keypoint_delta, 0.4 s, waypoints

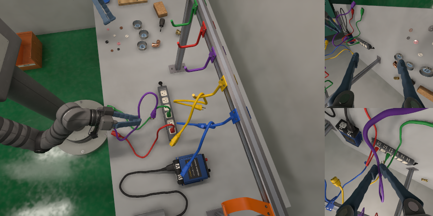R -84 733 206, 84 54 10, -43 54 72, 6. L -237 678 703, 47 71 -53, -4 61 79, 124. Camera 910, 3 94 34, 100 -3 0

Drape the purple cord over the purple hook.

R492427515512473510518475492 L500500500
